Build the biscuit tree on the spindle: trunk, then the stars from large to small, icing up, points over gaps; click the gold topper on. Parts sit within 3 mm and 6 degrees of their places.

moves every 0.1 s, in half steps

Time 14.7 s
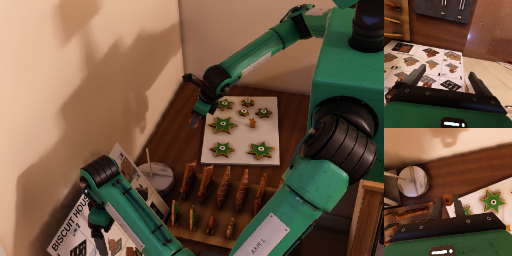C540 R486796612460591513531500595027e581727653 L438771470500600500468500405110e501751410

R429472423
R429470423e409516456
R429470423
R429472425502498502500
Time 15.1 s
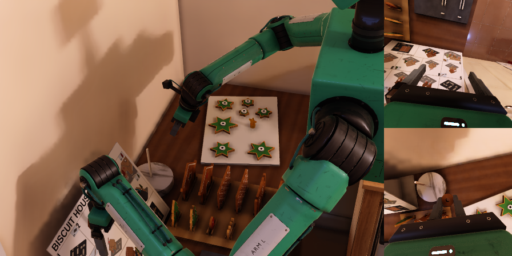C540 R468790595460591513531500595027e563731644 L438771470500600500468500405110e501751410

R434480430
R443488438
R463500458500500500500
R482512478
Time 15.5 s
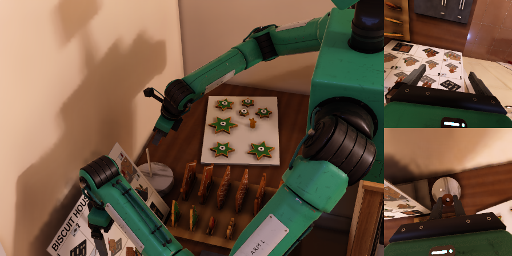C540 R456788582460591513531500595027e550734633 L438771470500600500468500405110e501751410

R495510493
hold
hold
hold
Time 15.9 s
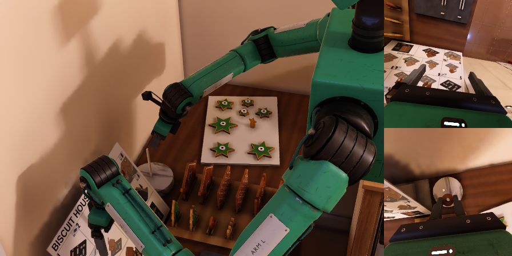C540 R455789581460591513531500595027e549734632 L438771470500600500468500405110e501751410

hold
hold
R504498503
R503498505
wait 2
